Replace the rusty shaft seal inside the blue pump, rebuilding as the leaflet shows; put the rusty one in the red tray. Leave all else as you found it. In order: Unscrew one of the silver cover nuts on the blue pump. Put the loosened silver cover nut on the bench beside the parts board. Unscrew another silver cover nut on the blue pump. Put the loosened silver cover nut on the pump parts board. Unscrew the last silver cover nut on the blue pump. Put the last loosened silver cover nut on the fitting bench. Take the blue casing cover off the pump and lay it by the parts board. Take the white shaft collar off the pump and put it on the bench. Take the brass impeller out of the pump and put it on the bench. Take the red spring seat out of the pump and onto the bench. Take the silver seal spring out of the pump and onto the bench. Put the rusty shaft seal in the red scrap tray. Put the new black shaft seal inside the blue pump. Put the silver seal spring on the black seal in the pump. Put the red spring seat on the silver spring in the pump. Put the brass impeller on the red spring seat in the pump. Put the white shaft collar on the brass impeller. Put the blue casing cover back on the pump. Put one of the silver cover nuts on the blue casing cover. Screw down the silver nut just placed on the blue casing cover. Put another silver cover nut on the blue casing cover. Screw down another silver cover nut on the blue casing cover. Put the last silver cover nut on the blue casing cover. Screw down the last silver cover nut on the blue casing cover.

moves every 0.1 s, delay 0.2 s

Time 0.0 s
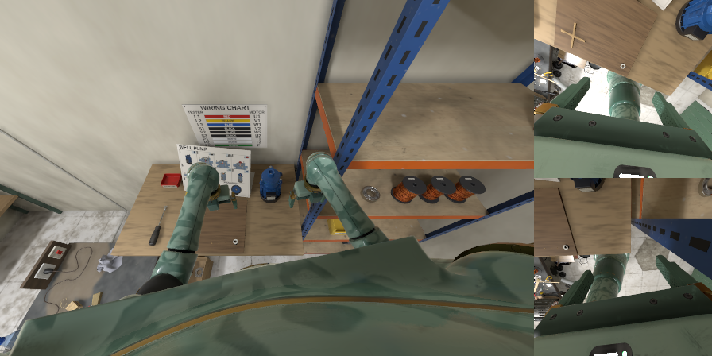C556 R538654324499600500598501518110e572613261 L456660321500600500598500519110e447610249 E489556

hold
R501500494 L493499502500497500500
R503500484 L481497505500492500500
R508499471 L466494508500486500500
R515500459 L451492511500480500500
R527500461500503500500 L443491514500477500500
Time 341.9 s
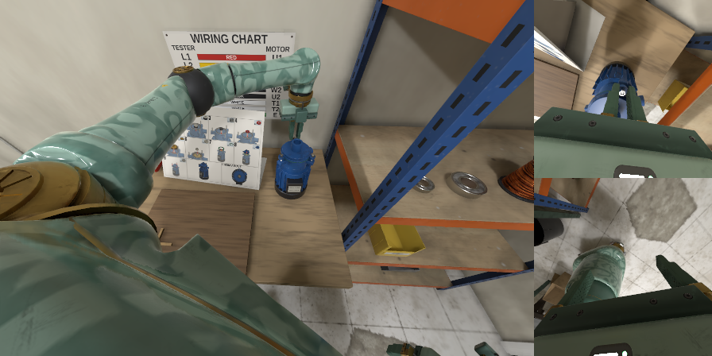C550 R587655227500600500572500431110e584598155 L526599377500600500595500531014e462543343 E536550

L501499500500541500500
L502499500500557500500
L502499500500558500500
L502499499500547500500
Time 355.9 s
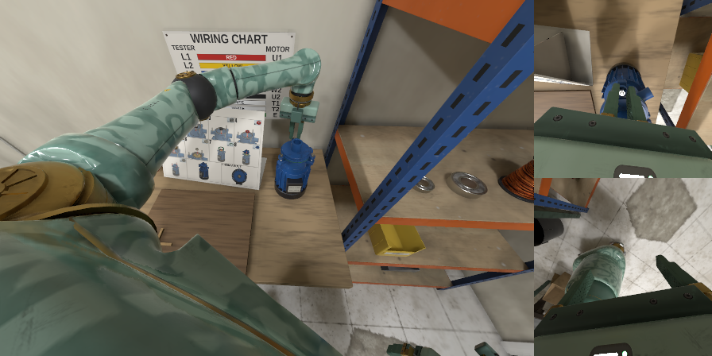C550 R587655227500600500572500431110e584598155 L526599377500600500600500502014e463545343 E536550

L499499499500471500486
L500500500500507500500
L501500500500541499500
L502500500500557499500
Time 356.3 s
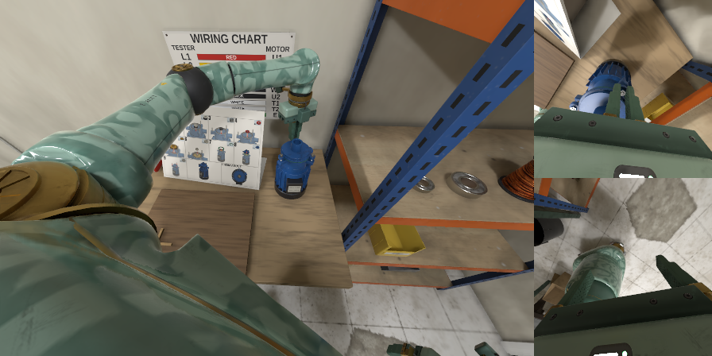C550 R587655227500600500572500431110e584598155 L526599377500600500593500538009e462543343 E536550

L502500499500558500500
L502500499500547500500
L501500499500529500515
L500500500500493500505
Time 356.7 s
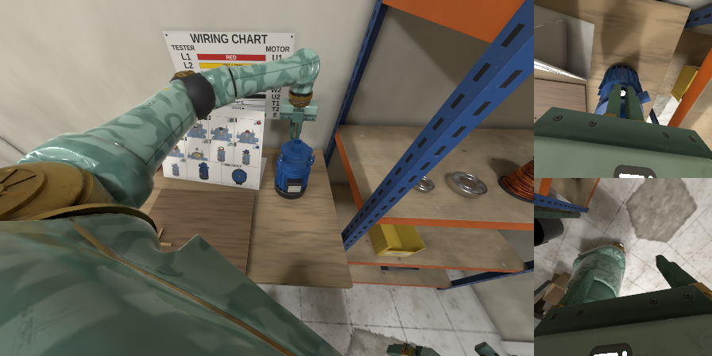C550 R587655227500600500572500431110e584598155 L527599377500600500595500467009e463547343 E536550

L498500500500459500500
L498500500500443500500
L497499500500442500500
L498499499500453500500
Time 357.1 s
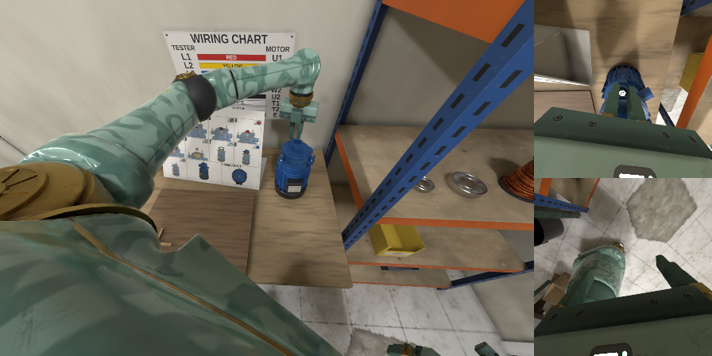C550 R587655227500600500572500431110e584598155 L527599377500600500600500502014e463545343 E536550

L499499499500471500486
L500500500500507500500
L501500500500541500500
L502500500500557500500
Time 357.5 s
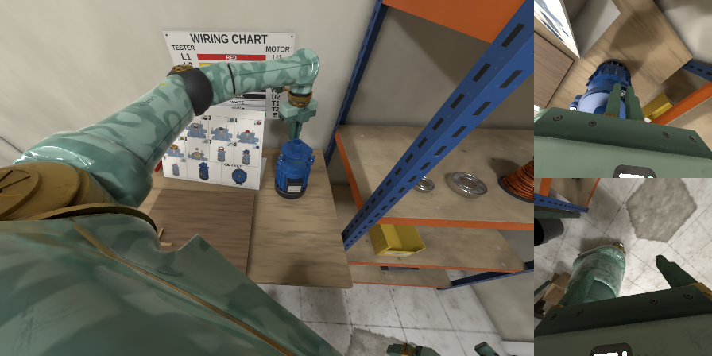C550 R587655227500600500572500431110e584598155 L526599377500600500590500544009e462543343 E536550

L502500500500558500500
L502499499500548500500
L501499499500530500514
L500500500500493500505
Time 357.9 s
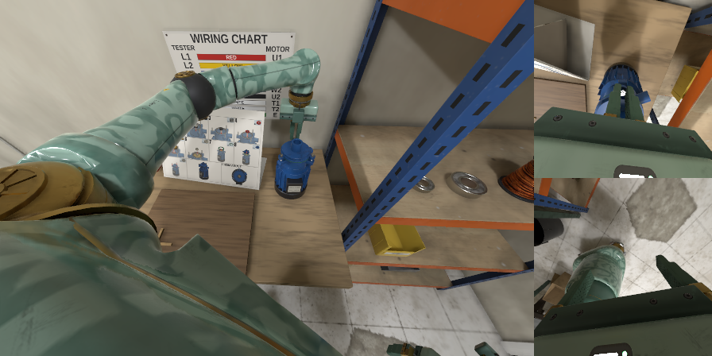C550 R587655227500600500572500431110e584598155 L527599377500600500592500461009e463547343 E536550

L498500500500459500500
L497499500500442500500
L498500500500441500500
L498500500500453500500
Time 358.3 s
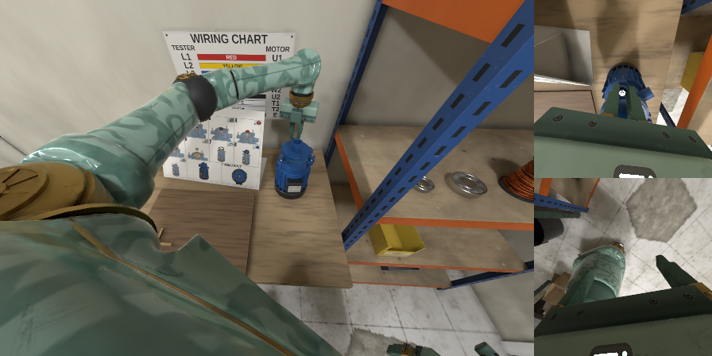C550 R587655227500600500572500431110e584598155 L527599377500600500600500490014e463545343 E536550

L499500499500472500486
L500500500500507499500
L501500500500541499500
L502500500501557500500
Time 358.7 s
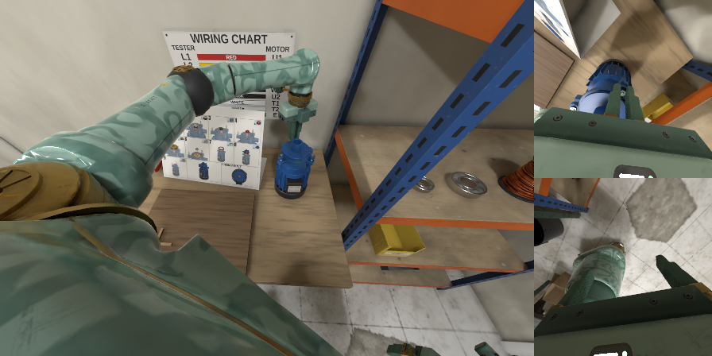C550 R587655227500600500572500431110e584598155 L526599377500600500590500544009e462544343 E536550

L502500500501558500500
L502499499500547500500
L501499499500529500514
L500499500500493500505
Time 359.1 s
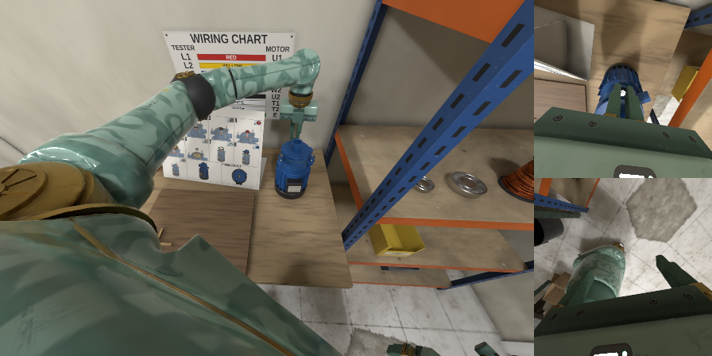C550 R587655227500600500572500431110e584598155 L527599377500600500592500461009e463547343 E536550

L498500500500459500500
L497500500500443500500
L497500500500443500500
L498500500500454500500
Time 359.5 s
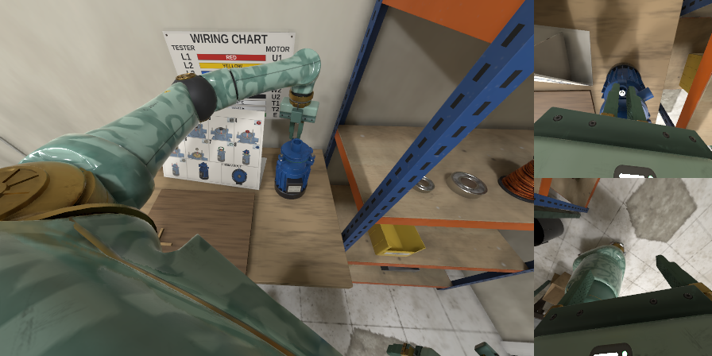C550 R587655227500600500572500431110e584598155 L526599377500600500600500502014e463545343 E536550

L499500499500471500486
L500500500500507500500
L501500500500541500500
L502500500500557500500
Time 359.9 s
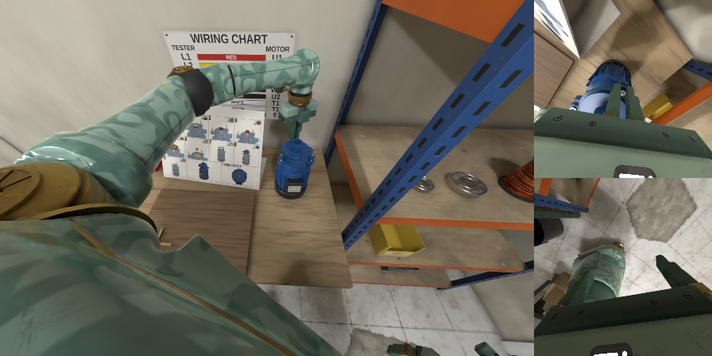C550 R587655227500600500572500431110e584598155 L526599377500600500593500537009e462544343 E536550

L502500500500558500500
L502500499500547500500
L501500499500534500500
L500500499500518500500
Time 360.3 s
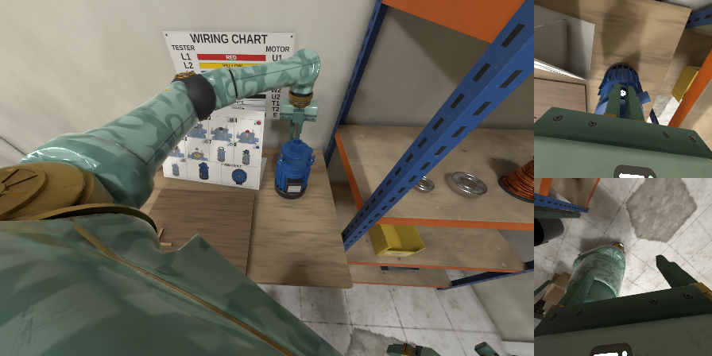C550 R587655227500600500572500431110e584598155 L527599377500600500595500468011e463547343 E536550

hold
L500500500500501500500
hold
hold
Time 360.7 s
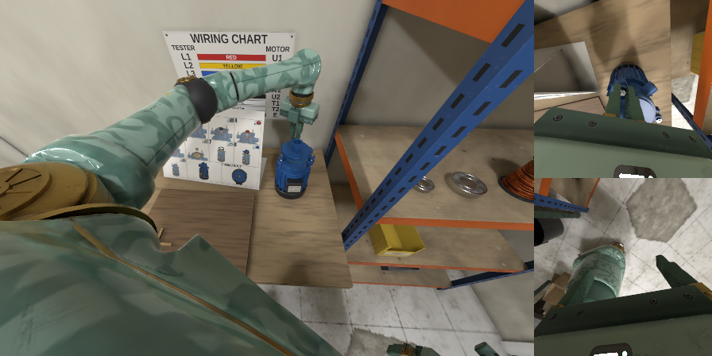C550 R587655227500600500572500431110e584598155 L527599377500600500585500447010e464548343 E536550

L499500500500475499514
L498500500500450500504
L497500500500440500500
L498500500500442500500
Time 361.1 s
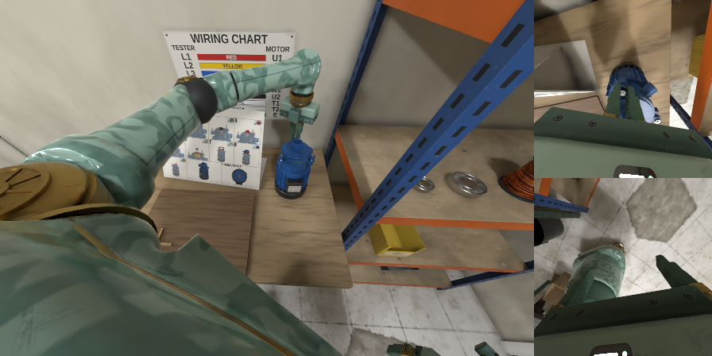C550 R587655227500600500572500431110e584598155 L527599377500600500595500469024e463547343 E536550

L498500500500454500500
L499500499500467500486e497491500
L499500500500482500500
hold
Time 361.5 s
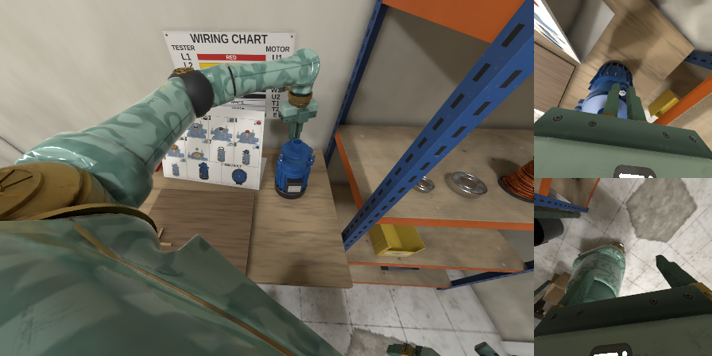C550 R587655227500600500572500431110e584598155 L526599377500600500588500547010e462543343 E536550

hold
L500500500500521500500
L501500500500538500500
L501500500500528500500
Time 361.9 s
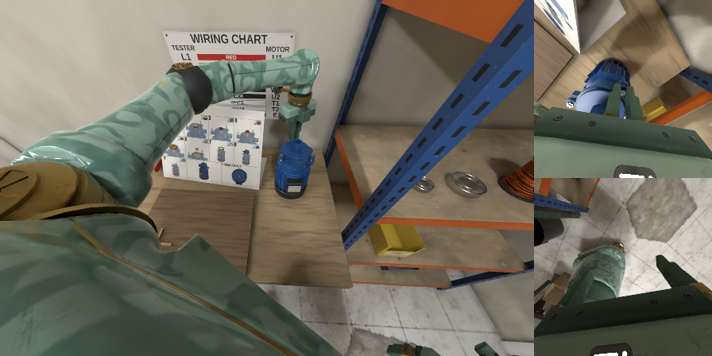C550 R587655227500600500572500431110e584598155 L526599377500600500587500549010e462543343 E536550

L500500500500510500500
hold
hold
L501500500500521500500
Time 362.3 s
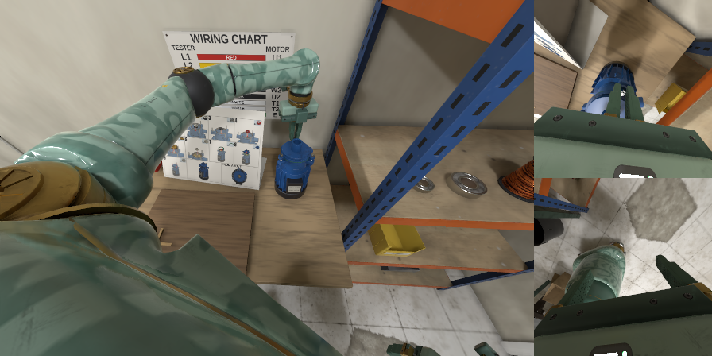C550 R587655227500600500572500431110e584598155 L526599377500600500598500518009e462544343 E536550

L501500500500538500500
L501500499500529500500
hold
hold
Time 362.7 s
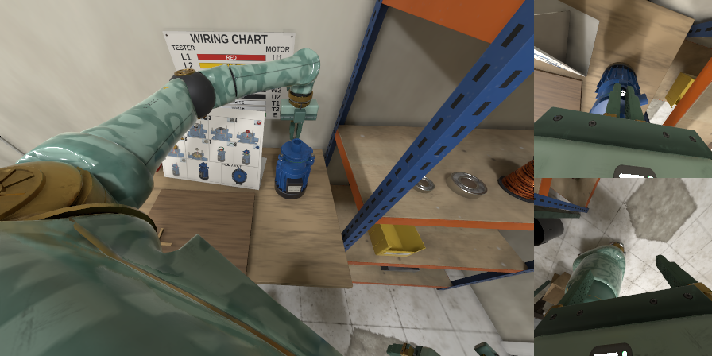C550 R587655227500600500572500431110e584598155 L527599377500600500599500485010e463546343 E536550

hold
L500500499500501500515
L500500499500500500509
hold
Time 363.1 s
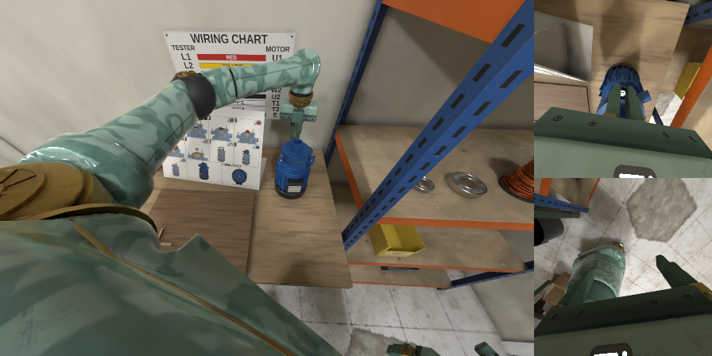C550 R587655227500600500572500431110e584598155 L527599377500600500598500481015e463546343 E536550

hold
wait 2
L499495500
L499489500
L498481498500501500500
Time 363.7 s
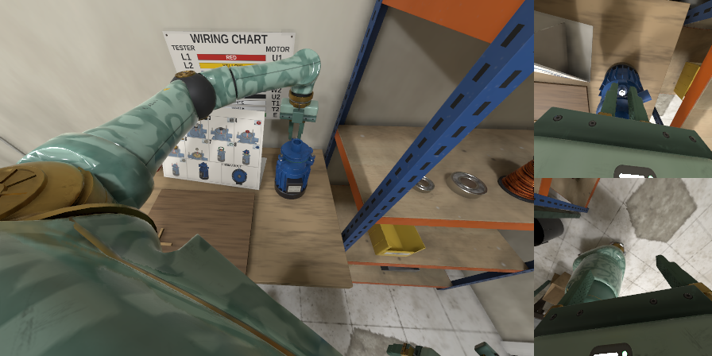C550 R587655227500600500572500431110e584598155 L527599377500600500598500481019e463545343 E536550

L496476492500503500500
L488476478500508500500
L480481465500514500500
L475491457499516500500
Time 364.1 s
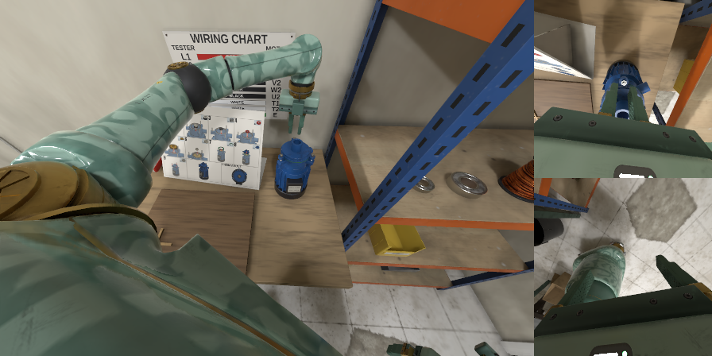C550 R587655227500600500572500431110e584598155 L524590373500600500597500476019e458541344 E536550

L475501456499516500500
L481508465499513501500
L487509478499509501500
L494507489
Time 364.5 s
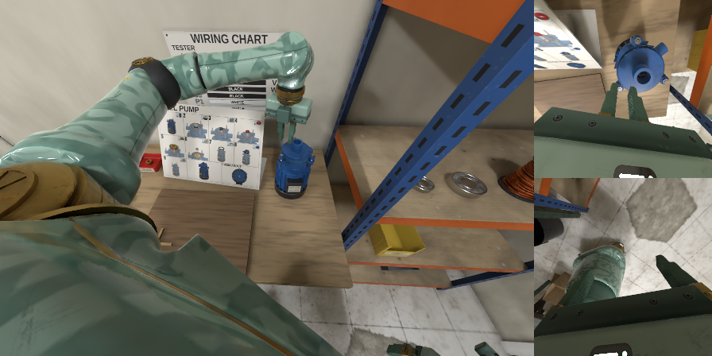C550 R588655227500600500572500431110e585598155 L514589355500600501588500453019e444541344 E536550

hold
L499500499499500500500
hold
hold
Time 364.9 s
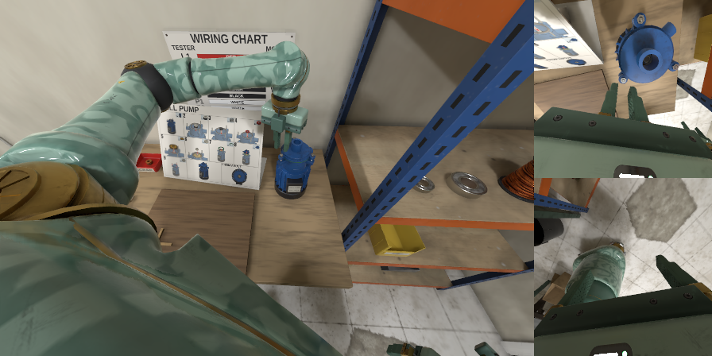C550 R587655227500600500572500431110e584598155 L513590353500600500587500452019e442541343 E536550

hold
L500505499
L501511499500499500500
L500517500
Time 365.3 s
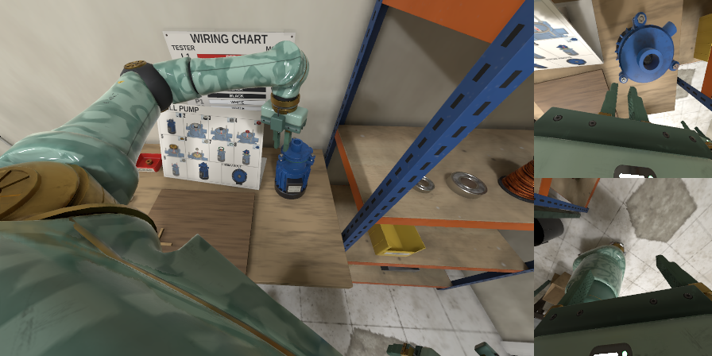C550 R587655227500600500572500431110e584598155 L513591353500600500588500452019e442542343 E536550

L500519500
L499515500
L500508500
L500503500
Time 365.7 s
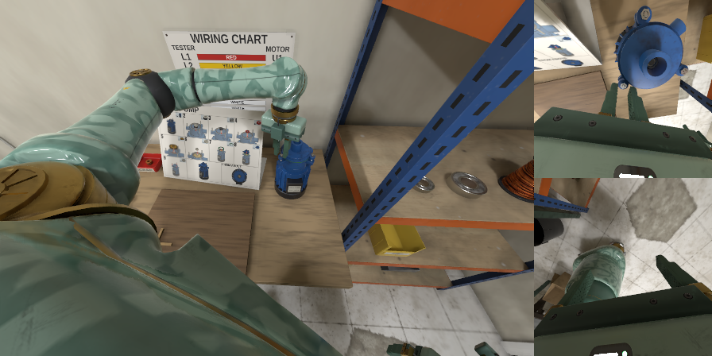C550 R587655227500600500572500431110e584598155 L513598353500600500588500452019e442546343 E536550

L500500500500500500481
hold
hold
hold
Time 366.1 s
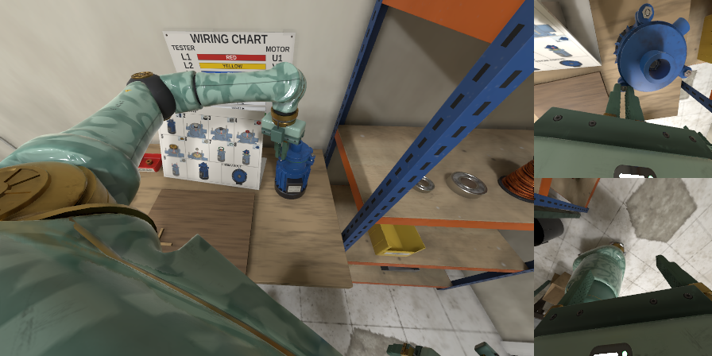C550 R587655227500600500572500431110e584598155 L513599353500600500588500452009e442546343 E536550

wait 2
L499500500500520500500
L499500500500540500500
L499500501500548500500
L499500501500546500500
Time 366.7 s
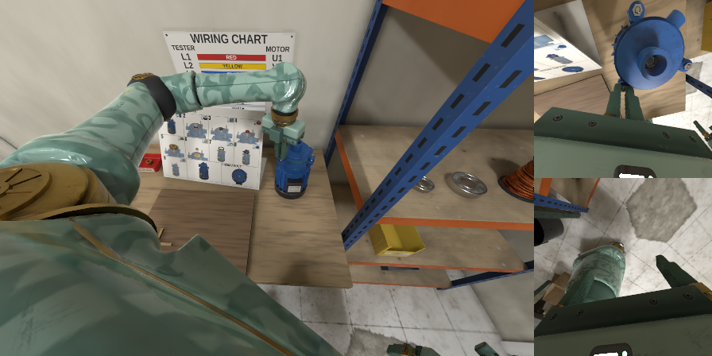C550 R587655227500600500572500431110e584598155 L513599354500600500564500424009e442547343 E536550

L499500500500530500500
L500500500500512500500
hold
hold
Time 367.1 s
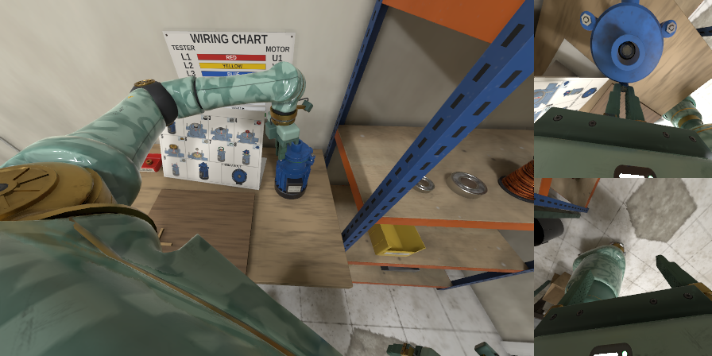C550 R587655227500600500572500431110e584598155 L513599354500600500534500406010e442550342 E536550

L500500499500500500514
L500500499500500500509
hold
hold
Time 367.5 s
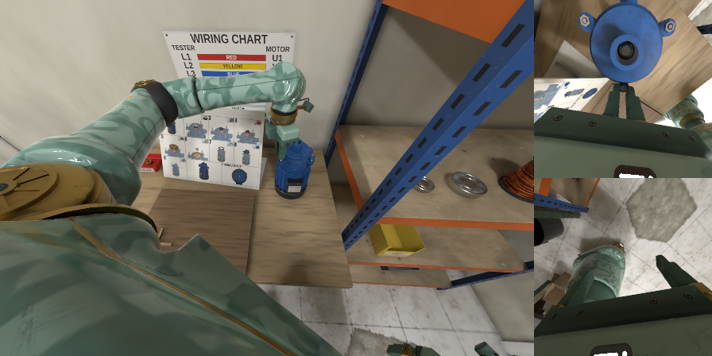C550 R587655227500600500572500431110e584598155 L513599354500600500534500406023e442550342 E536550

hold
hold
L500494500
L500487500500500500509
L499477499
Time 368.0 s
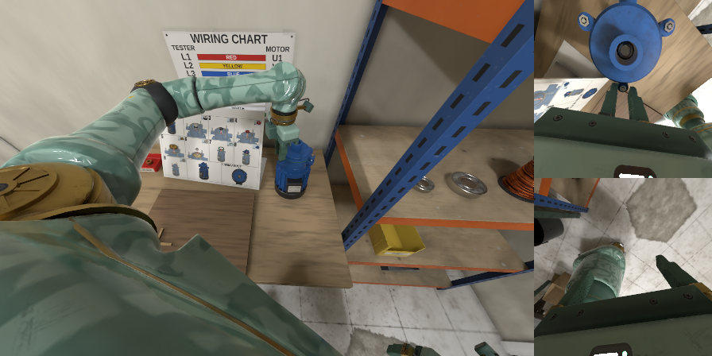C550 R587655227500600500572500431110e584598155 L513598354500600500534500406019e442549343 E536550

L496470497500499500519
L489466491500491500500
L482465484500483500523
L475466478500477500500
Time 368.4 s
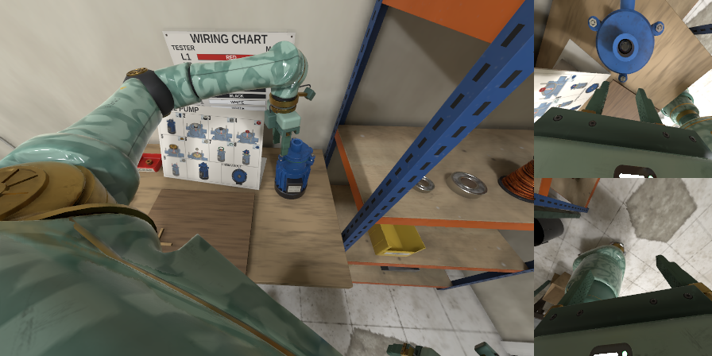C550 R587655227500600500572500431110e584598155 L511587352500600500539500408048e440542343 E536550

L472468475499475500509
L476476479499480500500
L484484486499486501500
L492492493499493501500
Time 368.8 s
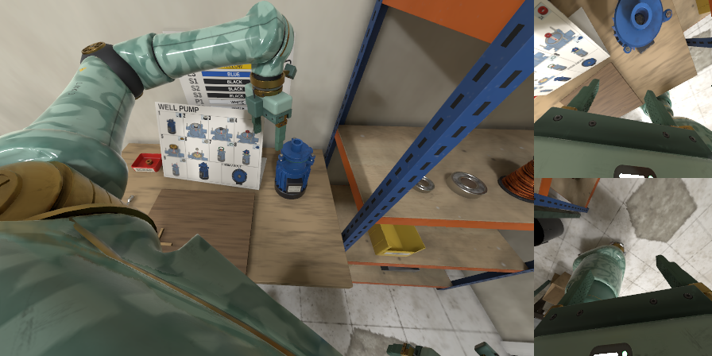C550 R588655227500600500572500431110e585598155 L499573343501600501568500426080e429532340 E536550

hold
hold
hold
hold
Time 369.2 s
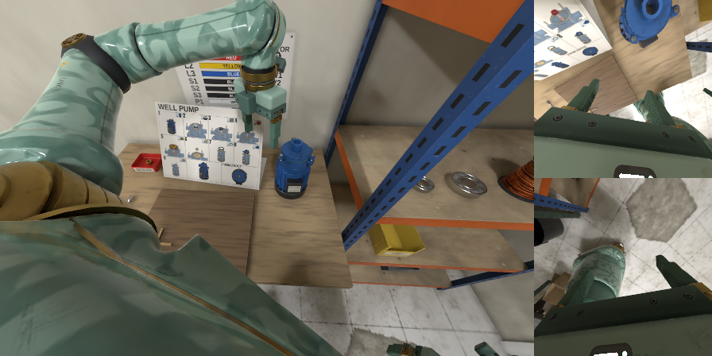C550 R587655227500600500572500431110e584598155 L498572341500600500570500429080e427530339 E536550

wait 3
L500500499500499500500
hold
hold
L499499500
hold
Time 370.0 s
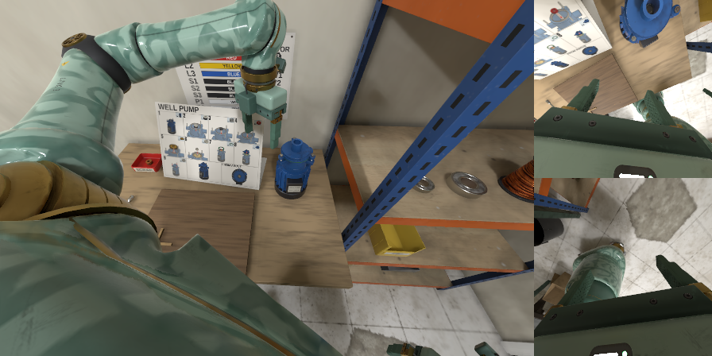C550 R587655227500600500572500431110e584598155 L498572341500600500571500430080e427530339 E536550

hold
hold
hold
hold
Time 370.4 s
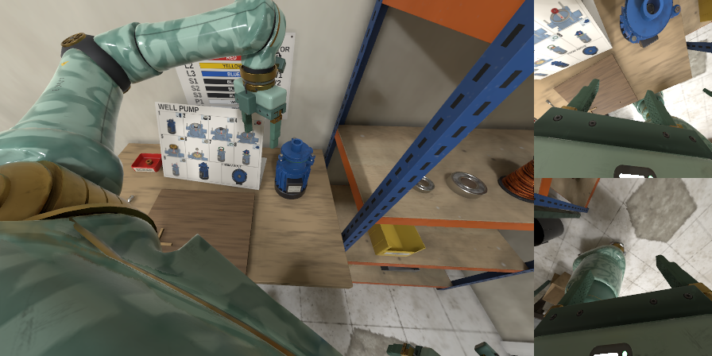C550 R587655227500600500572500431110e584598155 L498572341500600500571500429080e427530339 E536550

done
